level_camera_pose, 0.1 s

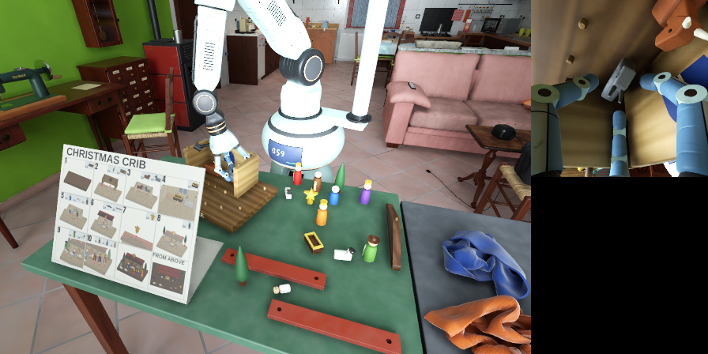R -102 480 790, 29 96 -1, 57 -16 80, 56, tips 0 -36 147, 31 18 147, -31 18 147. Base. Camera 559, 0 54 84, 100 0 0
R474620448529596499557484580056t500500500i500500500m500500500 B500500500

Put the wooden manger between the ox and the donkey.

R475608447528596499553486584058t500499500i502501500m499501500
